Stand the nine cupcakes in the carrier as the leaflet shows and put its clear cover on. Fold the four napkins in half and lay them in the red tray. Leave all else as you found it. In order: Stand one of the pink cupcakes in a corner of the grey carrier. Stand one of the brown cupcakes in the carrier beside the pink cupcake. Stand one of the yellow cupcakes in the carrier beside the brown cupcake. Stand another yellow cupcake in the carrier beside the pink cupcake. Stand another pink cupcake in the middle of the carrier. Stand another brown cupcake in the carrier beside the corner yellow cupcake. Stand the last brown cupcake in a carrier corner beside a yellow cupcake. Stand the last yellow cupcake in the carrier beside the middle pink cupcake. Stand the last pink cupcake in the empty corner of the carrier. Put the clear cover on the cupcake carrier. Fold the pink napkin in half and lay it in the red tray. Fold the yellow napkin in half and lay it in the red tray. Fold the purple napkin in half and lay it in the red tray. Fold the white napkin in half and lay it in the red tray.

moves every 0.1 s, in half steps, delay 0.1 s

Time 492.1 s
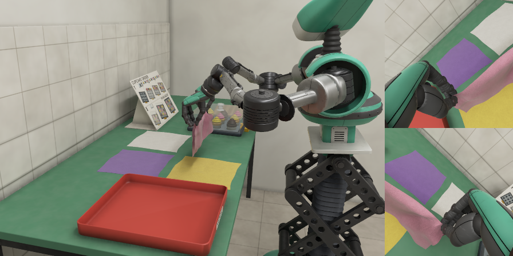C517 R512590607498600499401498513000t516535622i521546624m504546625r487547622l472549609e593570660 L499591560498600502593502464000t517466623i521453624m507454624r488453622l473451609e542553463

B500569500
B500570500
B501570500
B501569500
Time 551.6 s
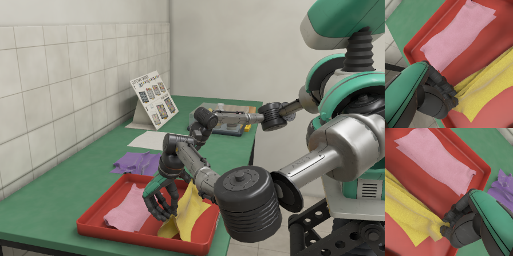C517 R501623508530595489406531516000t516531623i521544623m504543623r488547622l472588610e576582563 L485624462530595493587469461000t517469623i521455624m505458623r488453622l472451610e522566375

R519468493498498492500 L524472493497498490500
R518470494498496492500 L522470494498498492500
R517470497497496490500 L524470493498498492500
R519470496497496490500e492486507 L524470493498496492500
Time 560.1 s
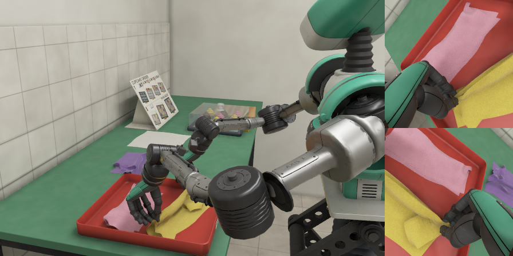C517 R497630508520597488407523530000t516531623i521544623m504543623r488547622l472588610e577585562 L473630466521597492582478448000t517469623i521454624m505457623r488453622l472451610e520569380

R505462501505492509500 L518464492504494507500
R507464500502492508500 L521464492504494507500
R511462498503492510500 L523466491502492508500e507484477
R515464498503492510500 L525470492502492508500
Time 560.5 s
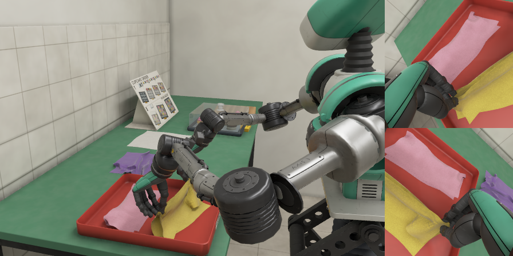C517 R498622508514599492405516526000t516531623i521544623m504543623r488547622l472588610e578582565 L477622464515599496586485451000t517469623i521454624m505457623r488453622l472451610e523566374

R519466496503492510500 L530472492502494508500
R523470496503492510500 L533474490502494508500
R523472496503494510500 L535474489503494510500
R522476494502494508500 L535476489503494510500
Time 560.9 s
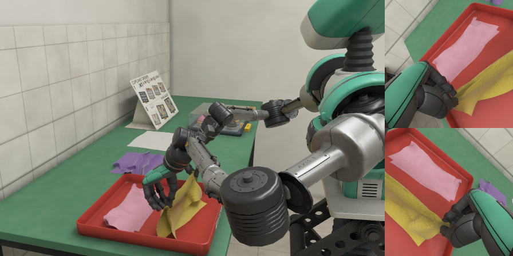C517 R501616508508600495403509521000t516531623i521544623m504543623r488547622l472588610e580581567 L482617463510599498589490455000t517469623i521454624m505457623r488453622l472451610e524565370

R522480494502494508500 L538478489502494508500
R520480495504494507500 L538476489502494508500
R520480495504494507500 L538476489502494508500
R520480495502494508500 L538476489503494510500
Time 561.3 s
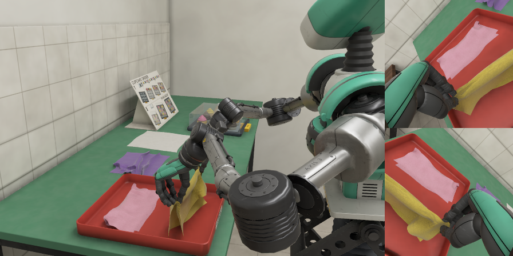C517 R506611507502600497401502517000t516531623i521544623m504543623r488547622l472588610e583579570 L490612461503600501591498459000t517468623i521454624m505457623r488453622l472451610e527564364

R520482495502494508500 L535480489502494508500
R523484496502494508500 L534484491502494508500
R524492493 L530492492
R525500495 L528502493
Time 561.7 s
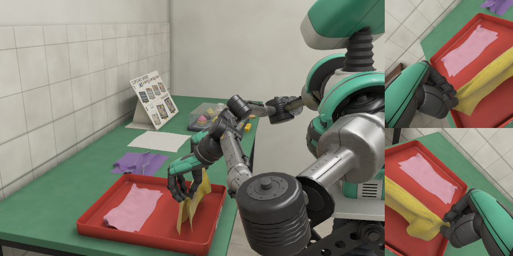C517 R510608506496600499401496513000t516531623i521544623m504543623r488547622l472588610e586578572 L497608459497600503593504463000t517468623i521454624m505457623r488453622l472451610e530563362

R522508494 L522508494
R520510495 L520510495e501496495
Re503498505
R504502500 L503502498
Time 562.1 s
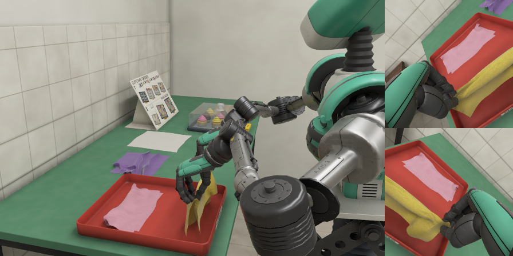C517 R514609505496600499401496513000t516531623i521544623m504543623r488547622l472588610e588579572 L501610458497600503593504463000t517468623i521454624m505457623r488453622l472451610e530563361

hold
hold
hold
hold
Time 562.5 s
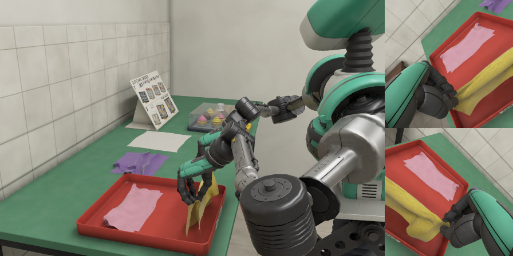C517 R514609504496600499401496513000t516531623i521544623m504543623r488547622l472588610e588578573 L501610457497600503593504463000t517468623i521454624m505457623r488453622l472451610e530563360

hold
hold
hold
hold
